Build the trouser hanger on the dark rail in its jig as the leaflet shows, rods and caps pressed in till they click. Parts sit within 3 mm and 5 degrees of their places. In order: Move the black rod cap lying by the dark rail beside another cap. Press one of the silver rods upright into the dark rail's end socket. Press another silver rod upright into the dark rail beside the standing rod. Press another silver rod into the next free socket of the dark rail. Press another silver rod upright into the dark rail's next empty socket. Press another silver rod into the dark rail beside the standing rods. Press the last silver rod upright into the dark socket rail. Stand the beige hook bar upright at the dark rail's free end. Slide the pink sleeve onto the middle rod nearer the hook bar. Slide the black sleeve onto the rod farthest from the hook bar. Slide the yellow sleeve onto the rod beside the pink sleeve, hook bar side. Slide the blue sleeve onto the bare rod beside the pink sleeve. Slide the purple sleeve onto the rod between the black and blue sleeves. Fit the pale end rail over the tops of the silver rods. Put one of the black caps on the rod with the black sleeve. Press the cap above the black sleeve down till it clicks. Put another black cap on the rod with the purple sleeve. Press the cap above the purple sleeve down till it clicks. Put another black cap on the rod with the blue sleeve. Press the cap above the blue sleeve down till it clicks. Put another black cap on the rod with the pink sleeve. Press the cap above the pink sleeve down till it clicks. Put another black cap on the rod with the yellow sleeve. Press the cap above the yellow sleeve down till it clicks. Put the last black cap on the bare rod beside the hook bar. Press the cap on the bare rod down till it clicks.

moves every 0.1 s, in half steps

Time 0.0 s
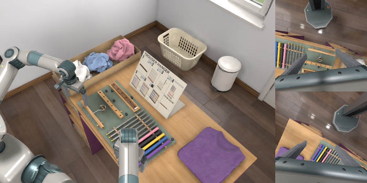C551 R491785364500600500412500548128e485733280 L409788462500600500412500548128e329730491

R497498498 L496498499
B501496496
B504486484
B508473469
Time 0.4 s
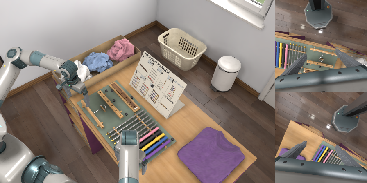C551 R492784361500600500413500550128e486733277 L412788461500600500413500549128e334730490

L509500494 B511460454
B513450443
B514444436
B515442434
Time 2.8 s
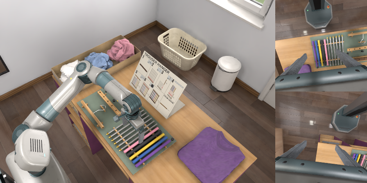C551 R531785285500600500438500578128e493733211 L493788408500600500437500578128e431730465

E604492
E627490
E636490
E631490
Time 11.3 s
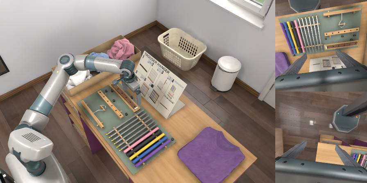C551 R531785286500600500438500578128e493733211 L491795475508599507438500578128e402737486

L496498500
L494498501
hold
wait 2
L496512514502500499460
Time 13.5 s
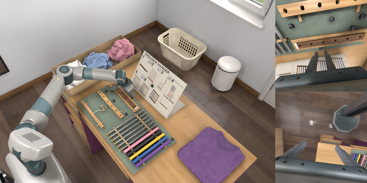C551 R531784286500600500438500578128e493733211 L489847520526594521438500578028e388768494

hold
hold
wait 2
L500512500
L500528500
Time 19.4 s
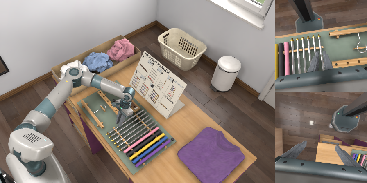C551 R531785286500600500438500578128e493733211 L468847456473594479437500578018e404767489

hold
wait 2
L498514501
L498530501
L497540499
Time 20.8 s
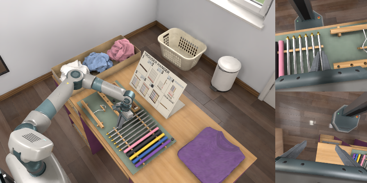C551 R531785285500600500438500578128e493733211 L468855456474594479437500578009e404772489

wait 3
L496472509502500496500
L496446521505500493500
L491434549513500483500
L488442571519500473500e431454525
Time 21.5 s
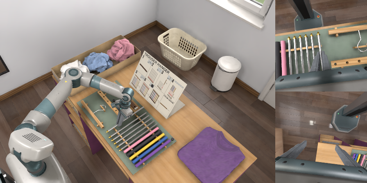C551 R531785286500600500438500578128e493733211 L467849459477596482437500578008e401768490

L486454589527500466500e410456528
L485462596529500463500e406466526
L486466597529500463500e400474522
L486464597529500463500
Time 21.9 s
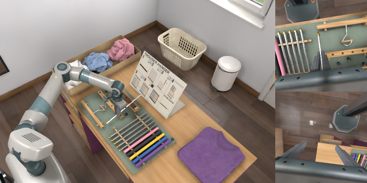C551 R531785286500600500438500578128e493733211 L465842475497600497437500578008e385761495

L486464597529500463500
L486464597529500463500
L486466597529500463500
L486466597531500462500
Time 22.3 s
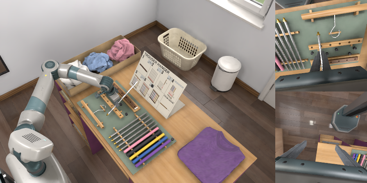C551 R531784286500600500438500578128e493733211 L463836491518597514437500578008e368760497

L486466597531500462500
L486466597531500462500
L485468598529500463500e408512492
L485470596529500463500
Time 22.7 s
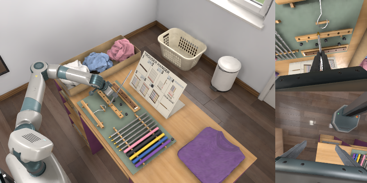C551 R531784286500600500438500578128e493733211 L461831508538587531437500578008e351763496

L485470596529500463500
L484470594531500462500
L483470595531500462500
L483470595531498462500
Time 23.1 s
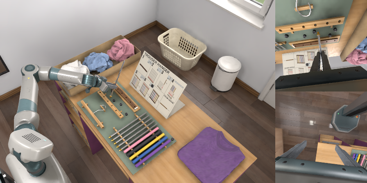C551 R531784286500600500438500578128e493733211 L459826524556570544437500578008e337767494

L483472595531500462500
L482472593529500463500
L482476590529500463500
L482480582527500466500
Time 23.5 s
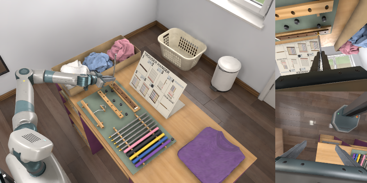C551 R531784286500600500438500578128e494733211 L456822540568548555437501578008e328772491

L485502559520500475500
L488520536514500485500
L495524515
hold
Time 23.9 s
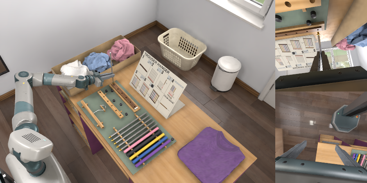C551 R531784286500600500438500578128e494733211 L454824548573535558437500578008e325777490

hold
hold
hold
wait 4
L500496500e505496502
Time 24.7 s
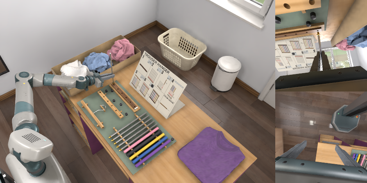C551 R531784286500600500438500578128e494733211 L454825548573534559437500578008e325777490

Le505496502
hold
L499498498499500498500
hold
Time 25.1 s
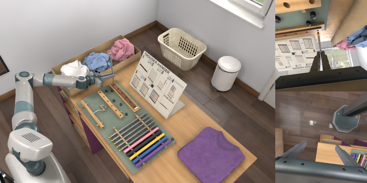C551 R531784286500600500438500578128e494733211 L455825548573534559437500578008e326777490

hold
hold
L498500497
L498502497
L498508497
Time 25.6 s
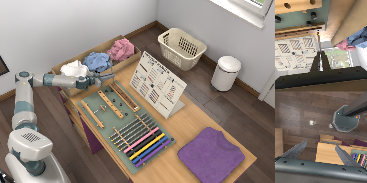C551 R531784286500600500438500578128e494733211 L455825548573534559437501578008e326777490

L498512497
L499516498
L499518498
L499524498
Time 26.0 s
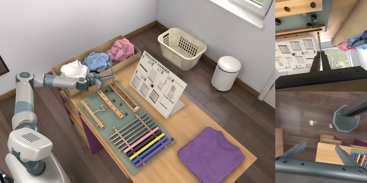C551 R531784286500600500438500578128e494733211 L455828548573534559437501578008e326778490

L498532497499500503500
L499530498498500504500
L496530498
L497532499
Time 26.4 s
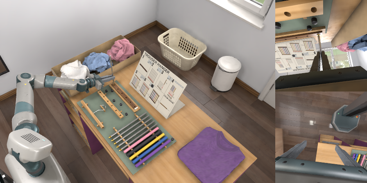C551 R530785285500600500438500578128e494733211 L455830548573533559437500578008e327780490

L497530499
L499518498
L497506499497502502500
L496496498
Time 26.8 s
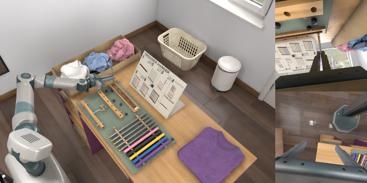C551 R531785285500600500438500578128e494733211 L455830548573534559437500578008e327780490

L496488498498502501500
hold
hold
hold
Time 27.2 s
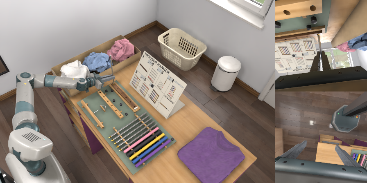C551 R531784286500600500438500578128e494733211 L455829548573534559438500578008e326779490

L498494497
hold
hold
L498500497
L498504497499500498510
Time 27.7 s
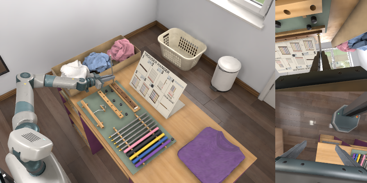C551 R531784286500600500438500578128e494733211 L455829548573534559438500578009e326779490

L498504497499500498509
Le504494502
L498500501
hold
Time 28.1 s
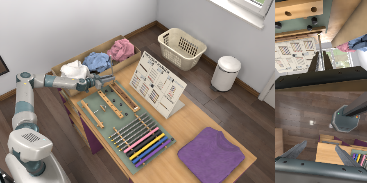C551 R531784286500600500438500578128e494733211 L455829548574534559438501578017e326779490

hold
hold
hold
L482496485
L467494470499500503500
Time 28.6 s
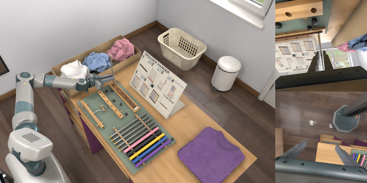C551 R531784286500600500438500578128e494733211 L454829548574534559438501578017e326778490

L456494442495500507500
L457498421488500516500
L479506406481500523500
L505514403474500531500
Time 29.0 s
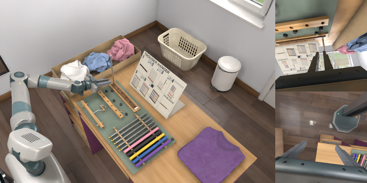C551 R530784286500600500438500578128e494733211 L448829535570544556437501578017e320775488

L524522401471500537500
L532522402470500540500
L531522400470502540500
L528520399469502538500e587474529
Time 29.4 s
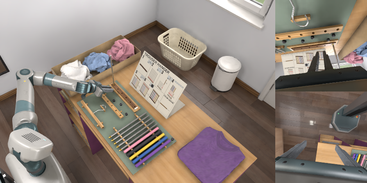C551 R531785286500600500438500578128e494733211 L452833521559565548437500577017e329772491

L528520399467502539500
L526518400467500539500
L526516400468500541500
L526514400470500540500
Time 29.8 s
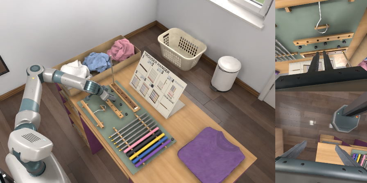C551 R531784286500600500438500578128e494733211 L458837502540586532437500578017e345768496

L525514398469500538500
L525514398469500538500
L523512399469500538500e624482499
Re503500501 L524510401469500538500e623482494
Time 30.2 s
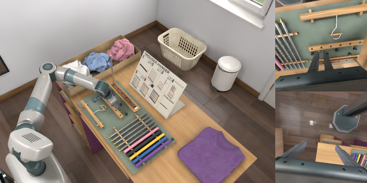C551 R531784286500600500438500578128e494733211 L462839487522596518437500578017e365765497

L524510401469500538500
L524510401469500538500
L523508399469500538500
L523508399469500538500
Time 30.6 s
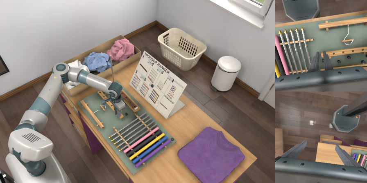C551 R531785286500600500438500578128e494733211 L467841469497600498437500577017e385764495

L524510401469500538500
L524514404471502537500
L521524419476500530500e597524464
L513536438481500523500
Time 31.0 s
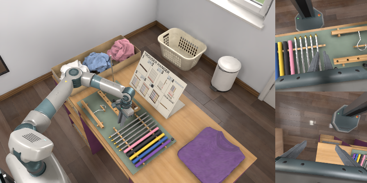C551 R531785285500600500438500578128e493733211 L471844453477596482437500578017e404768489

L505530465489500513500
L500516484
hold
hold
hold
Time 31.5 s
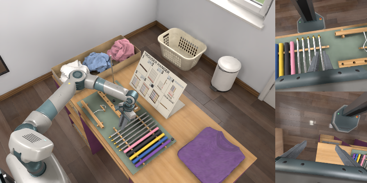C551 R531785285500600500438500578128e493733211 L472847450473594478437500578017e409770487

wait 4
L497500502
hold
hold
hold
L497514499
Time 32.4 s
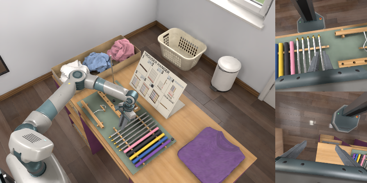C551 R531785286500600500438500578128e493734211 L472847450473594478437500578017e409770487

L498530501
L498540501
L497540502
L497528502
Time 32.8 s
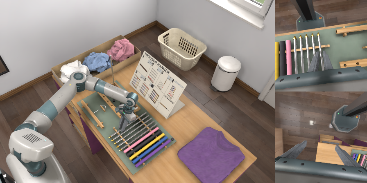C551 R531785286500600500438500578128e493734211 L472854451473594478437500578017e409774487

hold
hold
hold
L498498501500500500482
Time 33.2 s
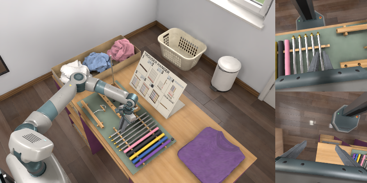C551 R531785285500600500438500578128e493734211 L472855451473594478437500578017e409775487

hold
hold
hold
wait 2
L496472509502500496500
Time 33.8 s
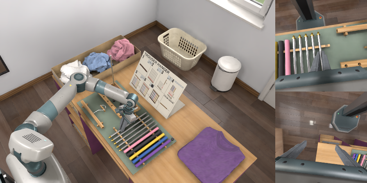C551 R531785285500600500438500578128e493734211 L472855450473594478437500578008e409775487

L495446519507500492500
L493434545515500482500
L492440567521500472500
L490454584525500467500
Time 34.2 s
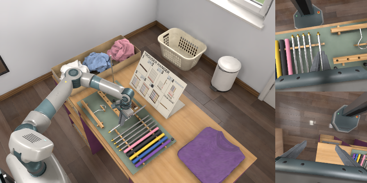C551 R531785286500600500437500578128e493734211 L472847456481597485437500578008e403769490

L490462591528500464500e409462531
L491466593529500463500
L491464593529500463500
L491464593529500463500
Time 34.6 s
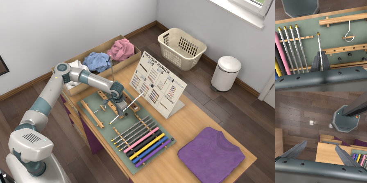C551 R531785286500600500438500578128e493734211 L470840474505600503437500578008e387764495

L491464593529500463500
L491466593529500463500
L489466594529500463500
L489468594529500463500
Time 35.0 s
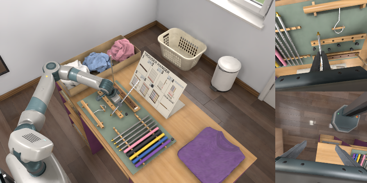C551 R531785286500600500438500578128e494734211 L469834490526594520437501578008e371763497

L489468594531500462500e411510502
L490468591531500462500e412514499
L490468591531500462500e413514497
L487470590529500463500
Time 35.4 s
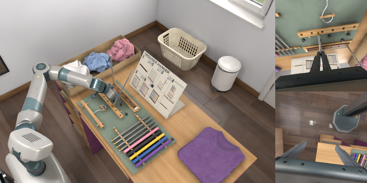C551 R531785286500600500438500578128e494733211 L467829505545582536437500578008e355765497

L487470590529500463500
L487470590529500463500
L487472590529500463500
L487472590531500462500
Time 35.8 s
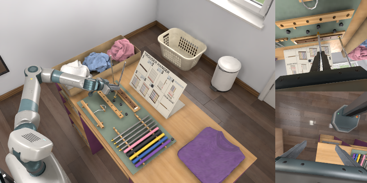C551 R531784286500600500438500578128e494733211 L465825521561563548437500578008e342769495

L486472589531500462500
L485476587529500463500
L484480578527500466500
L489502557520500475500
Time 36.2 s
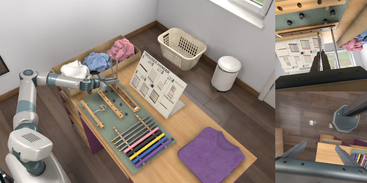C551 R531784286500600500438500578128e494733211 L463822535571541557438501578008e333775492

L492520534513500483500
L496524514
hold
hold
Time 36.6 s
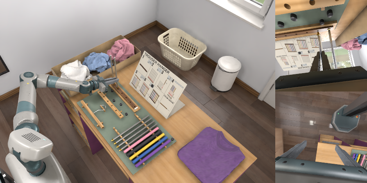C551 R531784286500600500438500578128e494733211 L463825538573535558438501578008e331779492

L499498498
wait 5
L501496497
hold
hold
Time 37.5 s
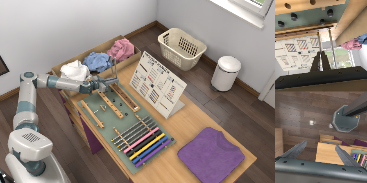C551 R531784286500600500438500578128e494733211 L463825538573535558438501578008e331779492

hold
hold
Le504492502
L499502498
L499506498
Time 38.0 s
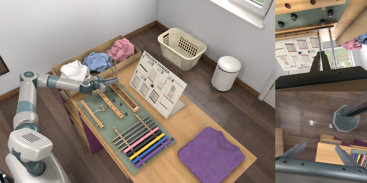C551 R531784286500600500438500578128e494733211 L463825538573535558438501578008e332779492

L499512498
L497516499
L497518499
L497524499
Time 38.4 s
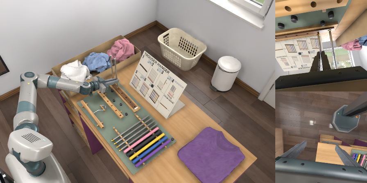C551 R531784285500600500438500578128e494733211 L463827538574534559438501578008e332779492

L498534501499500503500
L498544501496500505500
L498552501
hold
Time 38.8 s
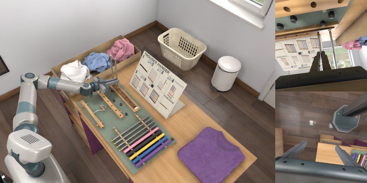C551 R531785285500600500438500578128e494733211 L463828538574532559437500578009e333781492

L496548500
L496530500
L496516500494500506500
L496506500496500505500
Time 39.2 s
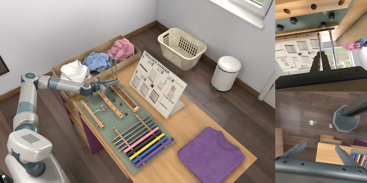C551 R531785285500600500438500578128e494734211 L463828538574533559437500578008e333781492

L495500498
L495498498
hold
hold
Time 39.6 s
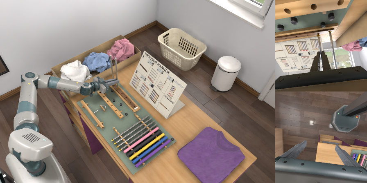C551 R531784286500600500438500578128e494733211 L463829538573535558438500578008e332781492

hold
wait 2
L499504498
L499510498
L499512498
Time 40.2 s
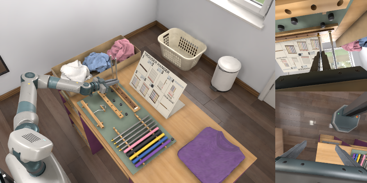C551 R531784286500600500438500578128e494733211 L463829538573535559437500578008e332781492

L500512500500500500510
L498512501498500501508
hold
hold
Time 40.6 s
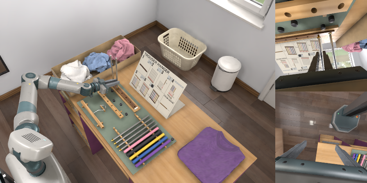C551 R531785286500600500438500578128e494733211 L463831538573535559437500578016e333781492

hold
hold
L499498498
hold
